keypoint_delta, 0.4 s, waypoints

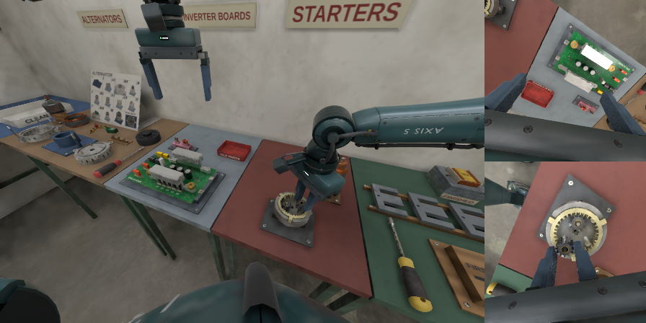R 158 343 257, 0 100 -1, -39 1 92, 26. L -141 119 396, 0 100 0, -100 0 8, 110. Base. Camera 463, 0 63 77, 100 0 0

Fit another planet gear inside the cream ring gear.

R500510500499500504502499496 L500500500
